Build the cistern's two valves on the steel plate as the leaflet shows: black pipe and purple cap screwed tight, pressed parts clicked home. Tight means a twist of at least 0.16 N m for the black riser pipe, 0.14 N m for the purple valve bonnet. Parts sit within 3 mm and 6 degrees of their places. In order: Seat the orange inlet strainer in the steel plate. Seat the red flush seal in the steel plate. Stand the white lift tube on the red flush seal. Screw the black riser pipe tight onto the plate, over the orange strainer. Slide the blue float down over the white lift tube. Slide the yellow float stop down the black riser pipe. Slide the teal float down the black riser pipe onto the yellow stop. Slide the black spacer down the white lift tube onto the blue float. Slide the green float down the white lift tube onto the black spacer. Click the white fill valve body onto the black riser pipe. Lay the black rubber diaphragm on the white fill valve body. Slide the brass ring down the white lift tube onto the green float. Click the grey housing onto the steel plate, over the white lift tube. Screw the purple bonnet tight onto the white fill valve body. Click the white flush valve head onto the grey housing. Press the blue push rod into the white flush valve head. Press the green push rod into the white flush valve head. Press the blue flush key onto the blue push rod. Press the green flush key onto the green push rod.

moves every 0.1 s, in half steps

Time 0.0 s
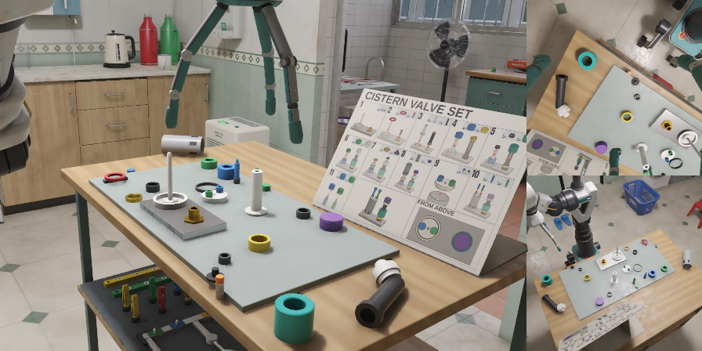C518 R493537417500600500437500577175t500404700i583548700m417548700e455483339

R497498500
B503504501
B509513504
B518525507
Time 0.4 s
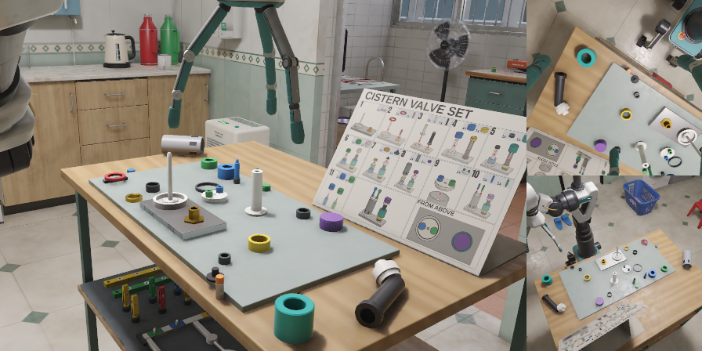C518 R494537421500600501436499577175t500404700i583548700m417548700e455483342

B526537510
B531546512
B534551513
B534550513
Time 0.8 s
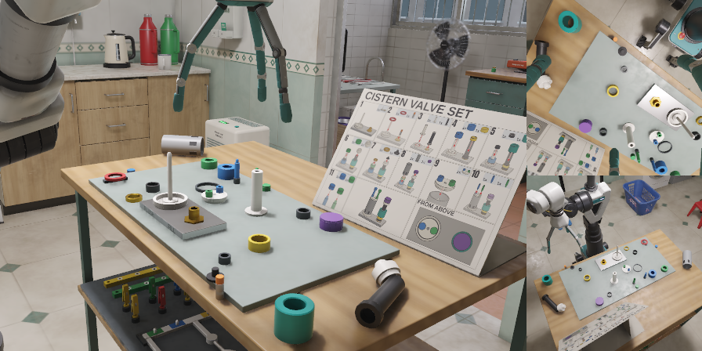C518 R490537450500600500433500575175t500404700i583548700m417548700e456481367

B532545512
B526536511
B519525508
R503500489 B510512504
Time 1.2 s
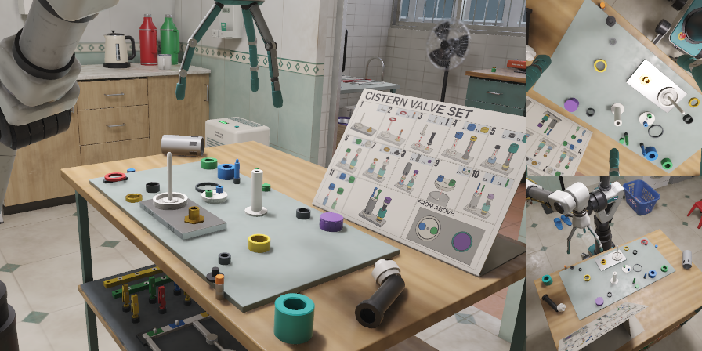C518 R488536471500600500431500573175t500404700i583548700m417548700e456483388

hold
hold
hold
hold
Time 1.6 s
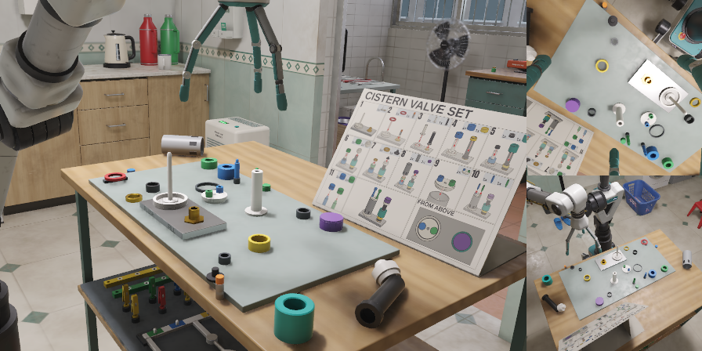C518 R490537469499600501431499573175t500404700i583548700m417548700e457484388

hold
hold
hold
hold
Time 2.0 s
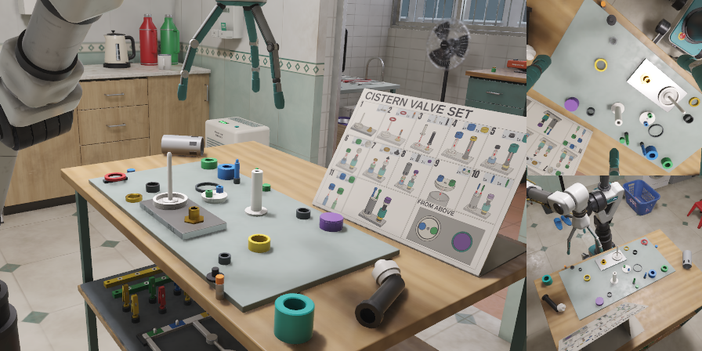C518 R489537471500600500431500573175t500404700i583548700m417548700e456483389

hold
hold
R496492498e497496497
R493480498e486476497
R493464498501500499500e476450498
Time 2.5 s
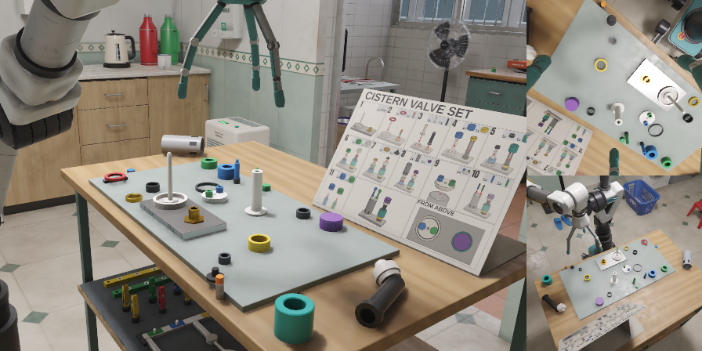C518 R489535470500600500431500573175t500404700i583548700m417548700e455482389

R492446497e469428499
R493434498e469416502
R496426498e469412505
R497430500e476418506
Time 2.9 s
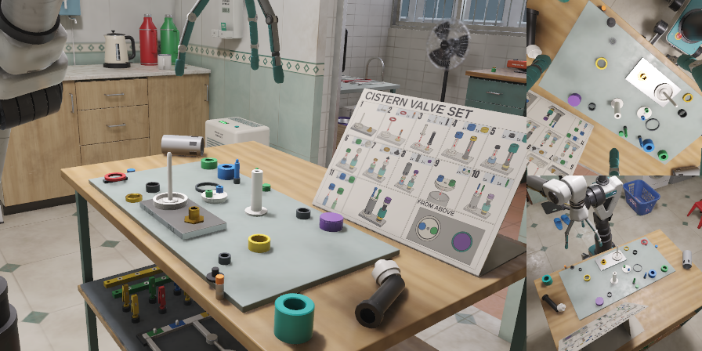C518 R488525470500600501431500573175t500404700i583548700m417548700e450468390

R499436501e480424505
R497442500e484430504
R499446501e487434501
R499448501e489434502
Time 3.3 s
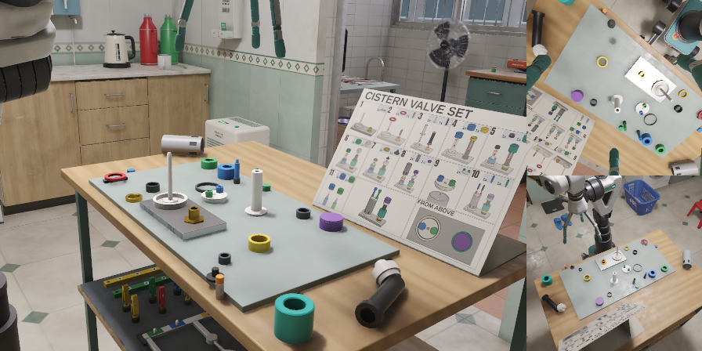C518 R489516470500600501431500573175t500404700i583548700m417548700e446456391

R499444501e489434502
R497444503e490434504
R497444503e490434504
R499446501e491434505
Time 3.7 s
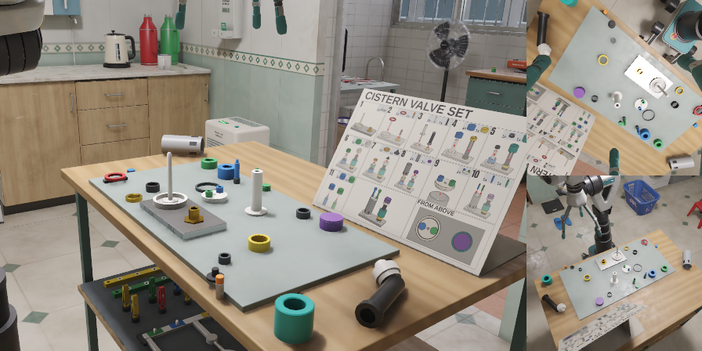C518 R489507470500600501431500573175t500404700i583548700m417548700e444444392

R499446501e490432507
R499450501e491434505
R497460503500500500500e493438507
R497476503e494456505
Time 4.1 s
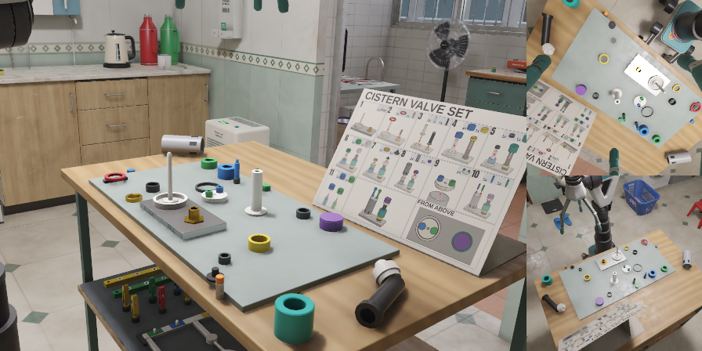C518 R489500470500600500431500573175t500404700i583548700m417548700e442432394

R499490501
hold
hold
hold
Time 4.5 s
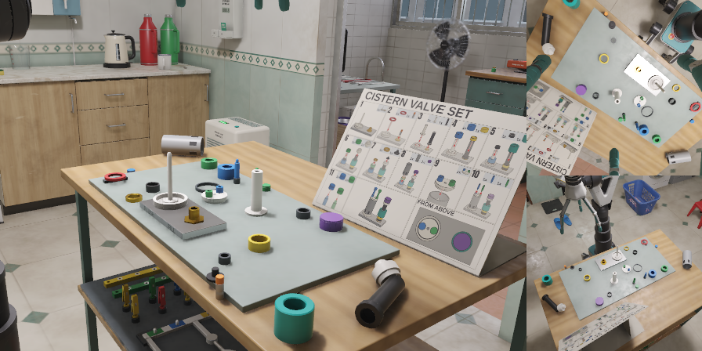C518 R489500470500600500431500573175t500404700i583548700m417548700e441429395

hold
R493500490500488500500t500504500i496498500m504498500e519526479
R494512479500472500500t500510500i491495500m509495500e532550459
R491546456500450500500t500512500i490494500m510494500e545580431
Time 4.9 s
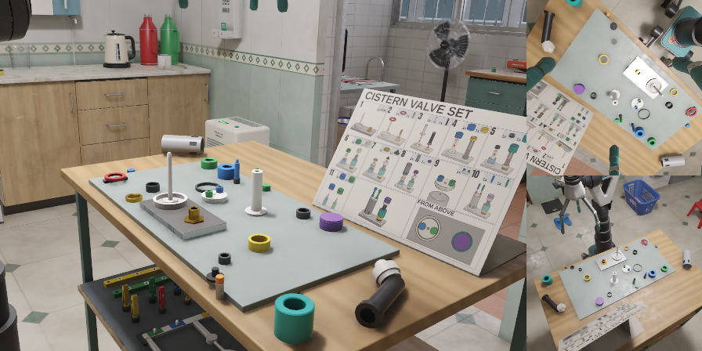C518 R489501469500600500425500567162t500412700i576544700m424544700e443432392

R492582439500432500500t500511500i491495500m509495500e538594418
R488612426499416499500t500511500i491495500m509495500e534614405
R486626420499406499500t500511500i491495500m509495500e531634402
R486632417499402499500t500511500i491494500m509494500e527652400
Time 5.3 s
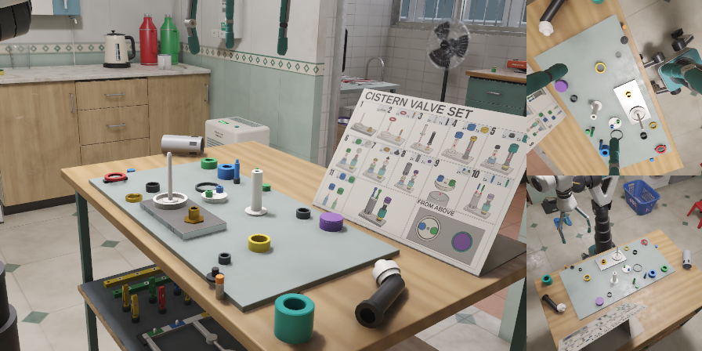C518 R488518456500600501404500527134t500428700i564537700m436537700e448448378

R484636419500400500500t500511500i491494500m510494500e513650408
R484638422499402499500t500511500i490495500m510495500e487622422
R485638426499404499500t500511500i490495500m510495500e461578435
R485640429499410499500t500511500i490495500m510494500e448544450
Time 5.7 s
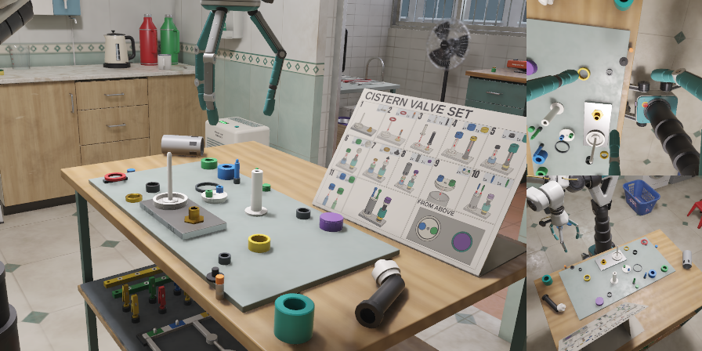C518 R486541444500600501404501473104t500443700i551530700m449530700e448469364

R485640432497414500500t500511500i490494500m510494500
R486644436497422500500t500512500i490494500m510494500
R488646440499430499500t500512500i490494500m510494500
R490648452500442500500t500512500i490494500m510494500
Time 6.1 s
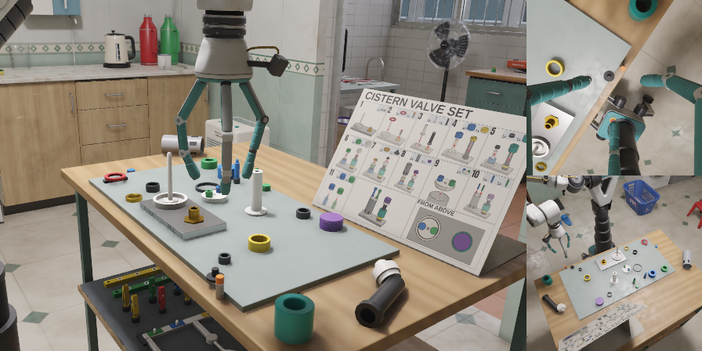C518 R485565433500600500424500435072t500459700i538522700m463522700e441472359

R490644460500454500500t500512500i490494500m510494500
R492628474500470500500t500512500i489494500m511494500
R495606486501482499500t500506500i490494500m510494500
R497576494t500504500i495497500m505497500
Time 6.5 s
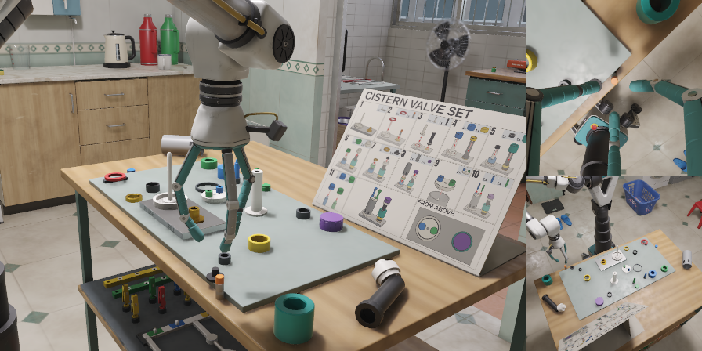C518 R484586429500600500437500423044t500472700i524514700m476514700e443475359

R497550497t500505499i496497499m504498499
R497526500499500499500t500502500i499499500m501500500
R497510500
hold
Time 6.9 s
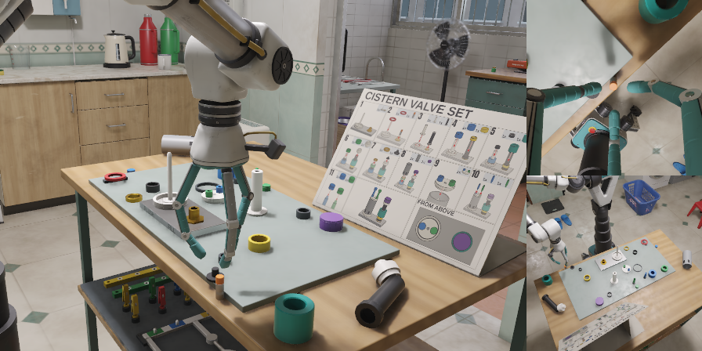C518 R484591429500600500437500422040t500474700i523513700m477514700e445477360

hold
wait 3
R496496504
hold
hold
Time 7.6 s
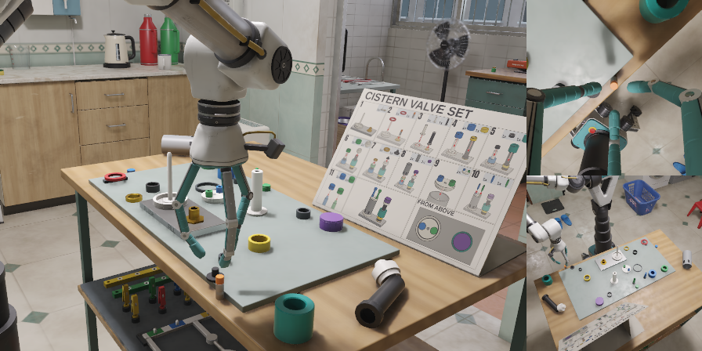C518 R484591429500600500437500422040t500474700i523513700m477514700e445477360

R496496501
hold
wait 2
R499518501t500505500i495498500m504497500e507514499
R500538500t500506500i495497500m505497500
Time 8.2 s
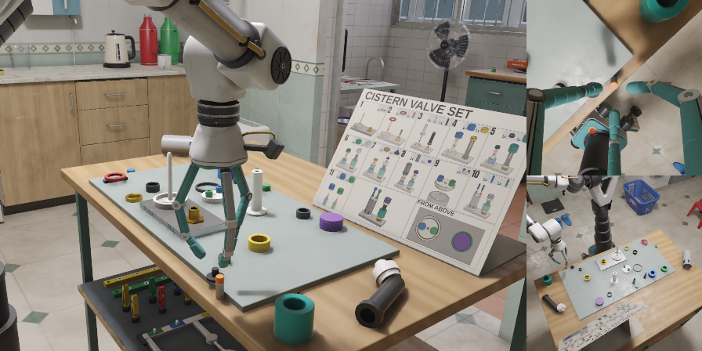C518 R484592429500600500437500422034t500477700i520512700m480512700e445477360

R500550500t500506500i495497500m505497500
R501548499t500506500i495497500m505497500
R499538499t500506500i495497500m505497500
R499526501500500500500t500506500i495497500m505497500
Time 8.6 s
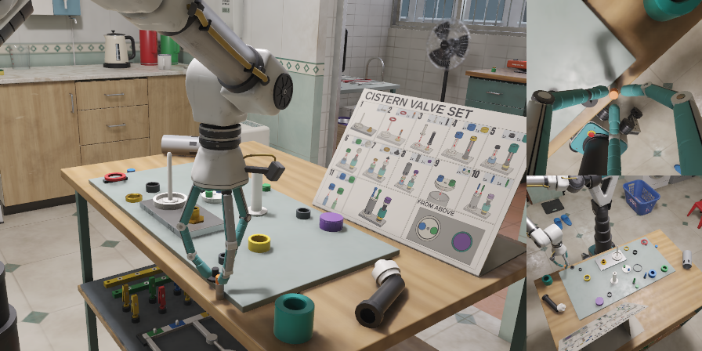C518 R484600429500600500437500422018t500486700i514508700m486508700e449480361

R497514500t500506500i495497500m505497500
Rt500506500i495497500m505497500
Rt500506500i495497500m505497500
Rt500503498i496498498m504498498
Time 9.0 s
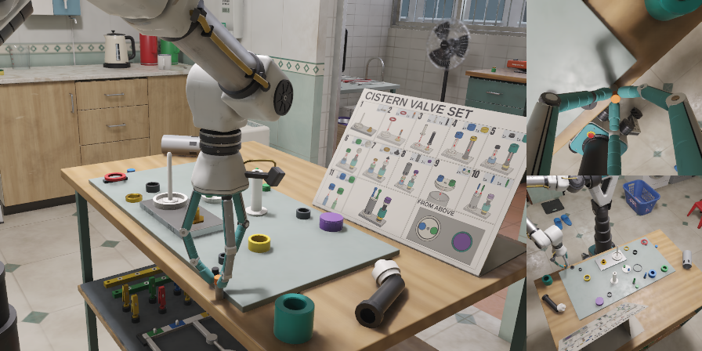C518 R484601429500600500437500422010t500491700i511506701m490506701e450481361

Rt500506497i491495496m509495496
Rt500510495i486492493m514492493
Rt500511496i485492494m514492494
R497494503
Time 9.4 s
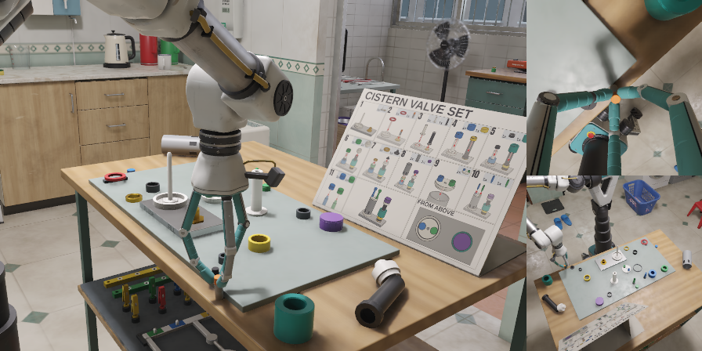C518 R484601429500600500437500422008t500492699i510506699m490506699e450481361

R496478504
R494456511500496500500
R487434539500486500500
R478422573500474500500
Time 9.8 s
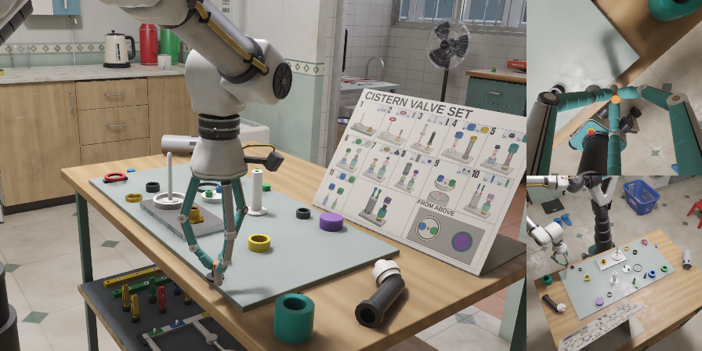C518 R483595432500600500440500420008t500492699i510506699m490506699e449480361

R467428611500460500500
R460442633500452500500
R456456646500446500500
R454464653500444500500
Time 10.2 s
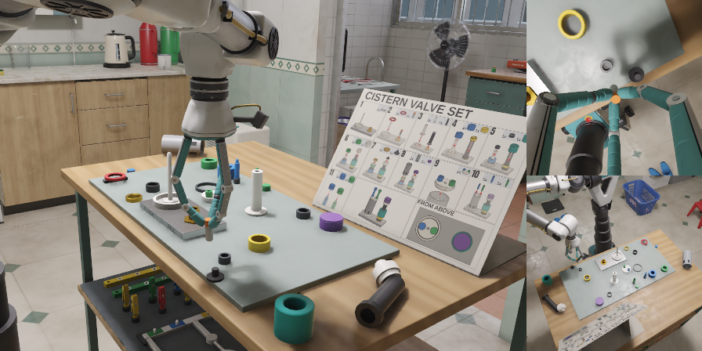C518 R477585453500600500463500407008t500492699i510506699m490506699e459490366

R454470656500444500500
R453472654500444500500e610642632
R456476646500448500500e596622643
R459482632501452499500e575598641
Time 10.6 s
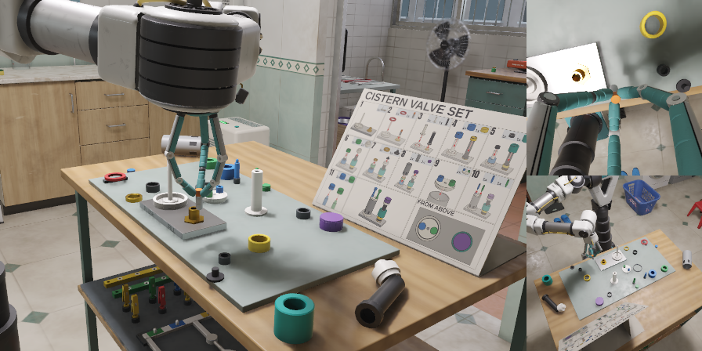C518 R471582477499600500493500400008t500492699i510506699m490506699e478513386

R467500608501460499500
R472516581501470499500
R481526550500482500500
R488528525t500509497i486491494m515493494
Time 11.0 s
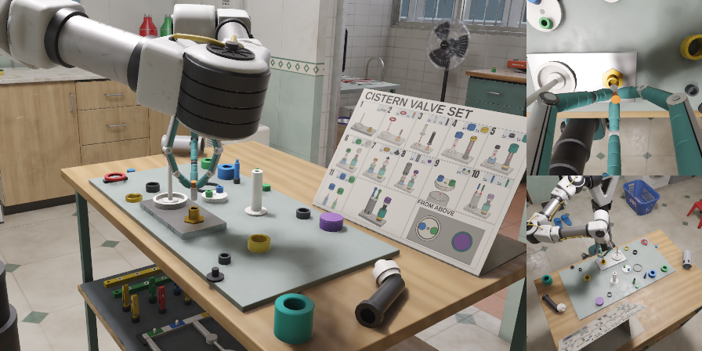C518 R467584490500600500510500400008t500492699i510506699m490506699e485525404

R494520508500496500500
hold
hold
hold
hold
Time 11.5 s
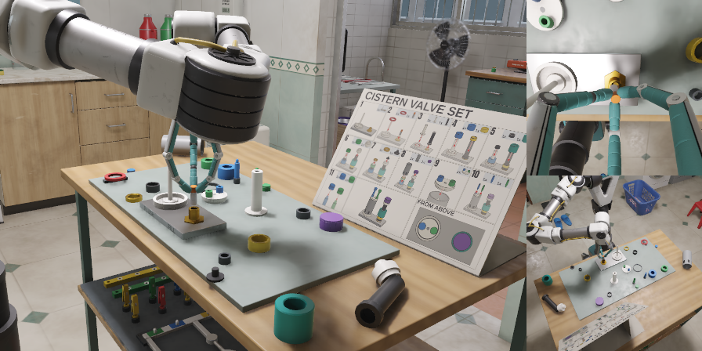C518 R467586490500600500511500401008t500491699i510505699m491506699e485526405

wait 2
R497498503499500499500
R497500503494500497500
R497502506490500498500
R497502506487500498500
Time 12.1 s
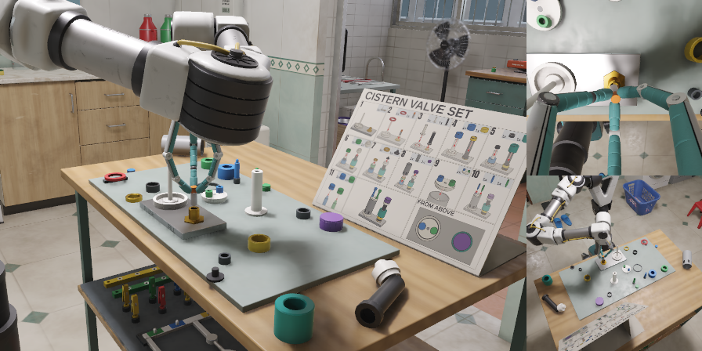C518 R467587491500600497511497401008t500491699i510505699m491506699e486527407

R497504506490500498500i485492494
R497506503493500498500
R499510501
R497510500
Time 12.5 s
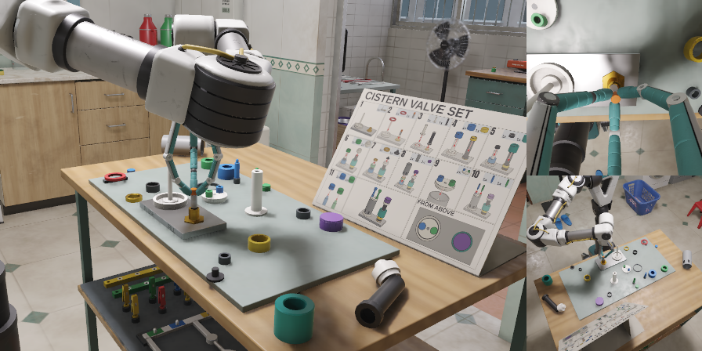C518 R467588491501600493511493401008t500491699i510505699m491506699e487529411

R497512500
R497510500
R497510500
R497510500
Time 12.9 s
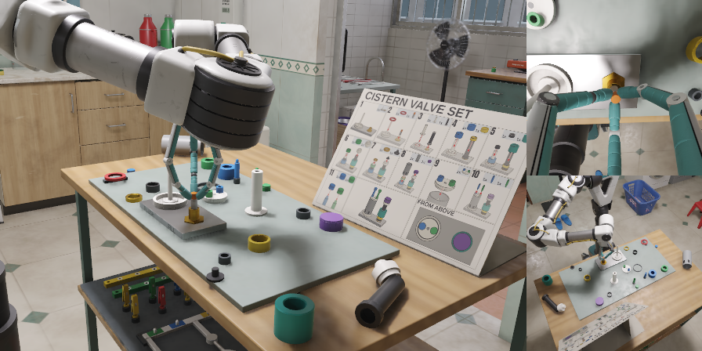C518 R467590491501600493511493401008t500492699i510505699m491506699e487530411

R497512500
R497512500
R497512500
R497510500
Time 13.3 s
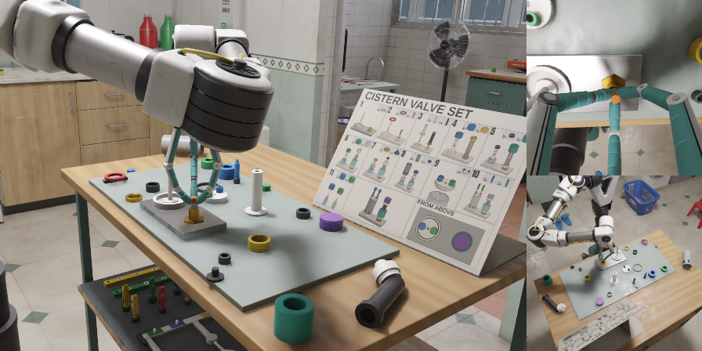C518 R467593491501600493511493401008t500492699i510505699m491506699e486530410

R497508500
hold
hold
hold
Rt500506498i488494495m511494496
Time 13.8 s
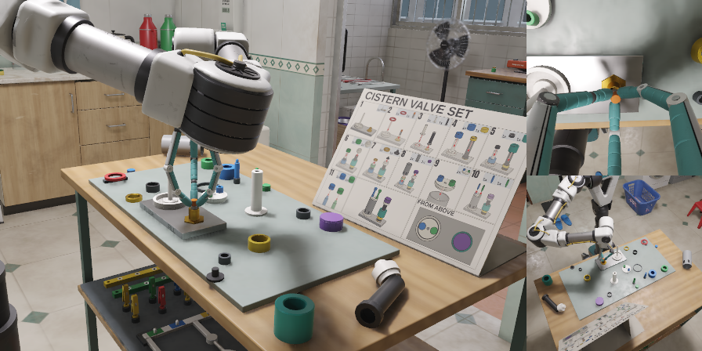C518 R467594491501600493511493401008t500491699i510505699m491506699e486531410

R499496501t500502500i496498499m504498499
R499494501t500499500i501500500m499500500
R499492501i501501500m499501500
R496492501t500499500i501501500m499501500
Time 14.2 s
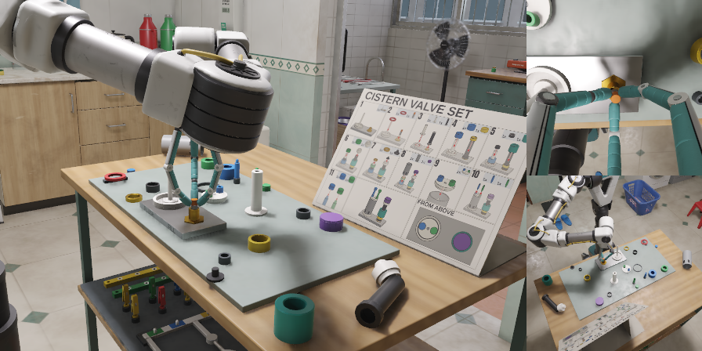C518 R467593491501600493511493401012t500490699i511507700m489507700e486530410

R496488501t500498500i502501500m498501500
R496470501t500494500i504502500m496503500
R496448501t500488500i509505500m491505500
R490416510500502500500t500484500i512507500m487507500e515466513
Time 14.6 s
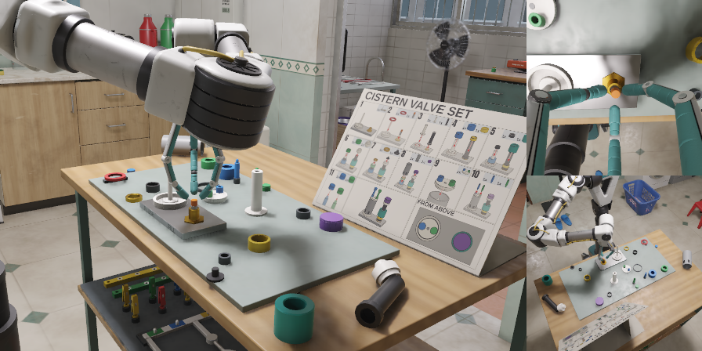C518 R467588491501600493511493401030t500479699i518511700m482511700e487529411

R478394521501504499500t500483500i514508500m485508500e524444532
R458390545501510499500t500483500i515509500m485508500e533430568
R435400572501516499500t500484500i515509499m485508499e538424599
R413426598503522500500t500485500i513508499m487507499e534420630
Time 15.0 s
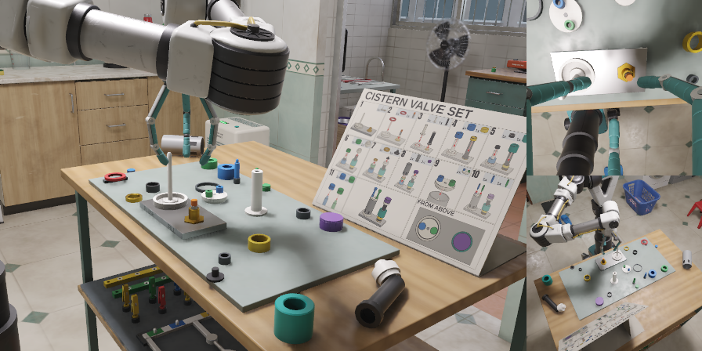C518 R460572499501600495505495400075t500456699i538522699m462522699e492520421

R399448614503526500500i508505500m492505500e525414652
R391472621503528500500e510434663
R389488624503528500500e495462670
R387502625504528499500
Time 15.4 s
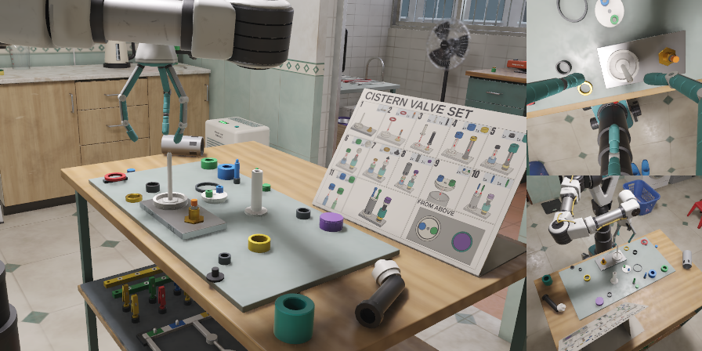C518 R443567518501600495490496401088t500450699i543525700m456525700e494509448

R387510625504528499500
R387520625506528500500
R389530624506528500500
R390544620506528500500
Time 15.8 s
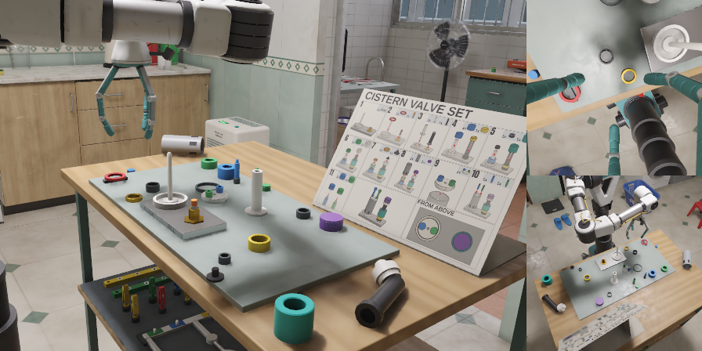C518 R426571539501600497474497403088t500450699i543525700m456525700e488510476

R396558614506526500500
R406580602506524500500
R421598585504520502500
R446604559504514502500
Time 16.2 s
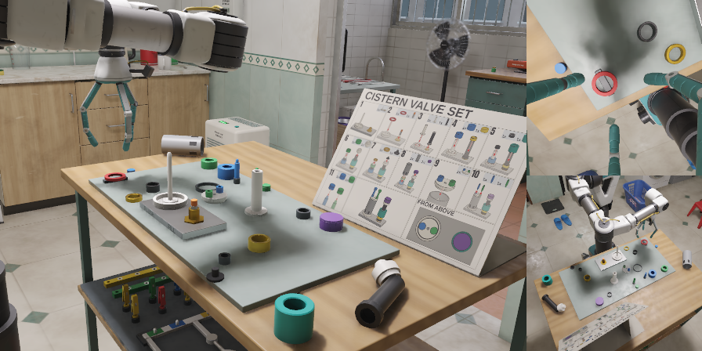C518 R411584555500600498461499408088t500450699i543525700m456525700e477517495

R466600534
R484580515
R493556504
R497530500
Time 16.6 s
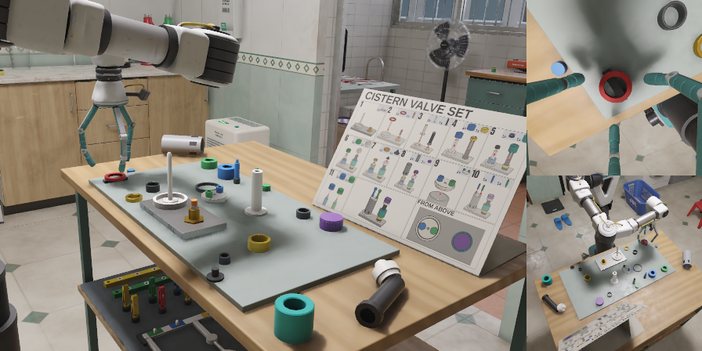C518 R408597559500600499460499409088t500450699i543525700m456525700e473524498

hold
hold
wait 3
R499510499t500503500i498498500m502498500
R500522500t500505500i496497500m504497500
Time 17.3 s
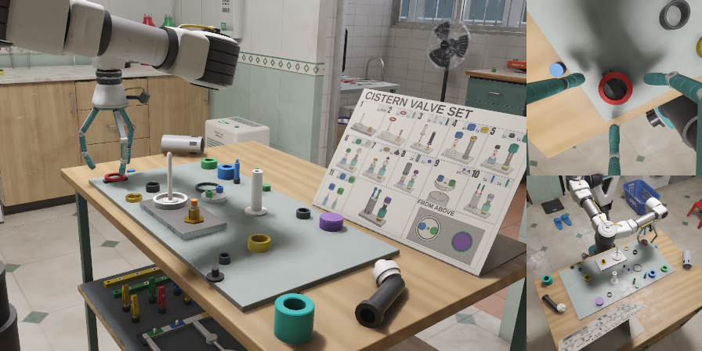C518 R409598558500600500460500409087t500450699i543525700m457525700e473525497

R501530499t500505500i496497500m504498500
R500528500501502499500t500505500i496498500m505498500
R499522499t500505500i496498500m504498500
R497516500t500505500i496498500m504497500
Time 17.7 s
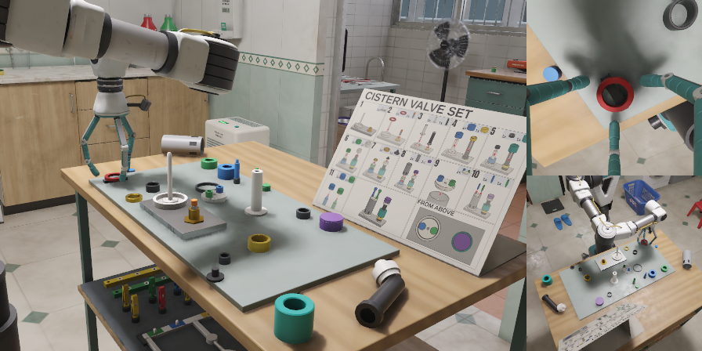C518 R409603558500600500459500409074t500458699i538522700m463522700e473528497

Rt500505500i496497500m504497500
Rt500505500i495497500m504497500
R497500500t500505500i495497500m505498500
Rt500505500i495498500m505498500
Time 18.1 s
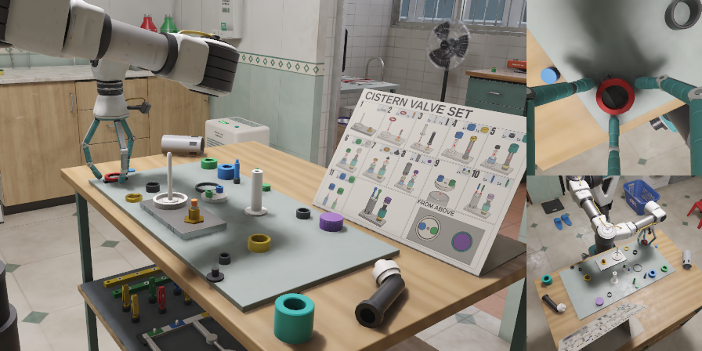C518 R409604558500600500459500409061t500464699i532518700m468518700e473528496

Rt500505500i495498500m505498500
Rt500505500i495497500m504497500
Rt500505500i495497500m504497500
Rt500501500i499499500m505497500
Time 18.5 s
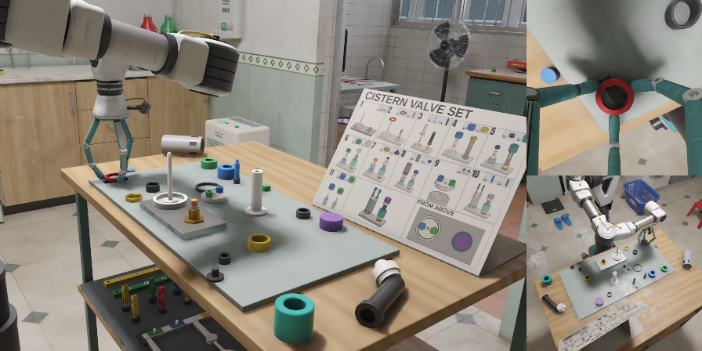C518 R409604558500600500459500409049t500470700i527516700m473516700e473529496

R499500499t500503499i495497499m505497499
Rt500507498i490494497m509495497
Rt500509498i488493497m510495497
Ri490494497
R497498500
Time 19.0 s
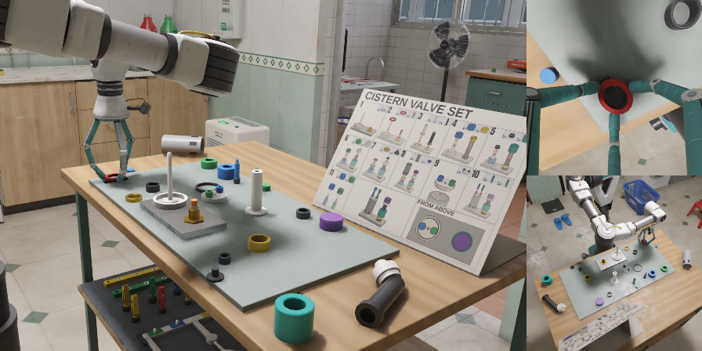C518 R409604558500600500459500409042t500473699i524514699m476514699e473529496

Rm507495498
Ri493495498
R497486500499498499500
R499464499
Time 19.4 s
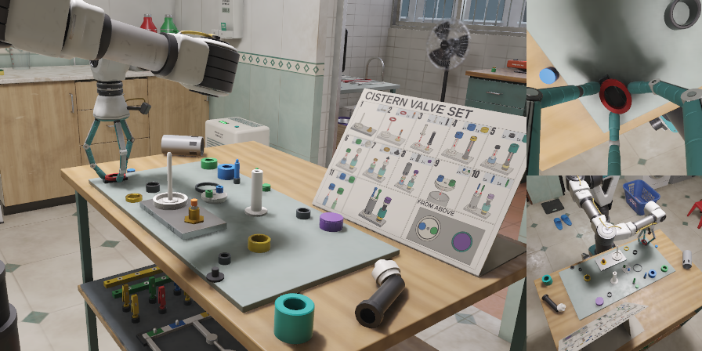C518 R409604558500600500459500409040t500473699i523513698m477513699e473528496

R509436486499494499500
R525408468500488500500
R548394444499482501500
R569396422499476501500
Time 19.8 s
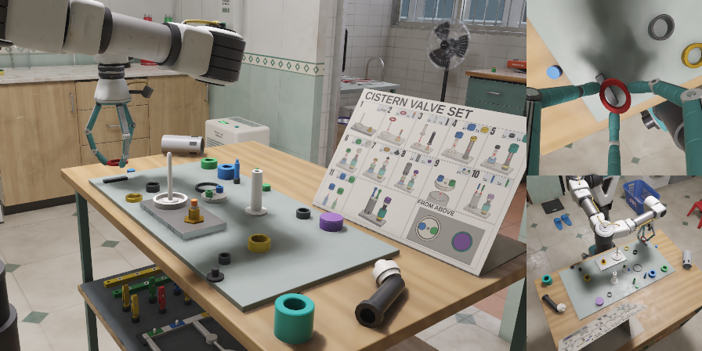C518 R413592554500600500464500407040t500473699i523513698m477513699e477522493

R584408405499470501500
R592420394500466500500
R598430388499464499500
R601438386499462499500
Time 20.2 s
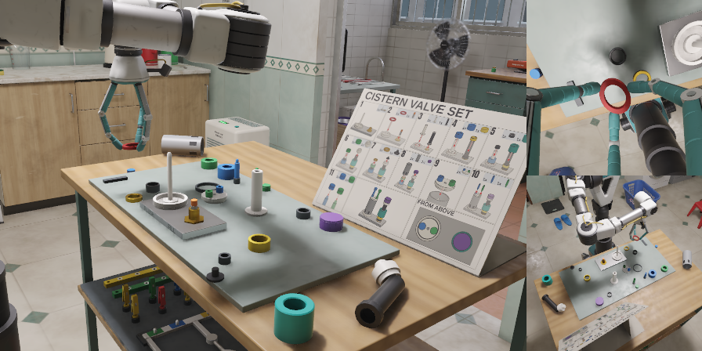C518 R427578538500600501481501402040t500473699i523512698m477513699e488514474

R600444387497462500500
R597450390497464500500
R585462401499468499500i494497499m505495499e520472349
R571480417499472499500
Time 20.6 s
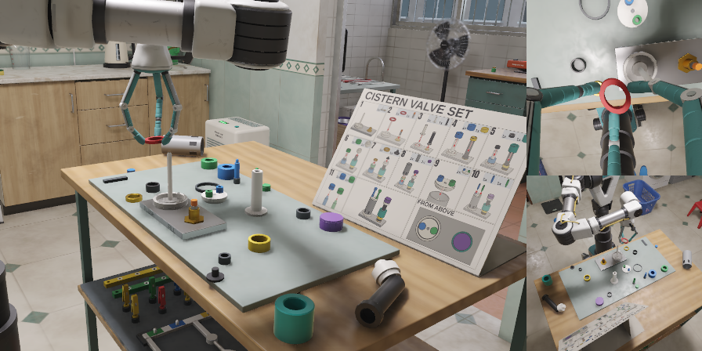C518 R444570520500600501501501400040t500473699i523513698m477513699e494509448

R550508439499480499500
R531540463497488500500
R513574482497494500500m507495498
R504600493
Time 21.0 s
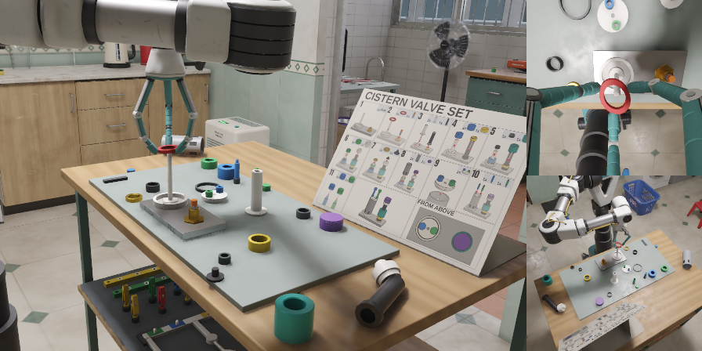C518 R451574512500600500510500401041t500473699i522513699m476513699e495510436

R499608499
R497602500
R497580500
R497558500
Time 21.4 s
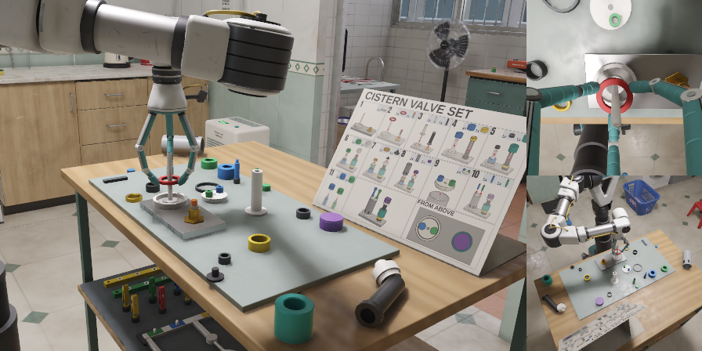C518 R451591512500600499511499401043t500473699i524514699m475513699e494518435

R497536500
R497518500
hold
Ri492493498m508495498
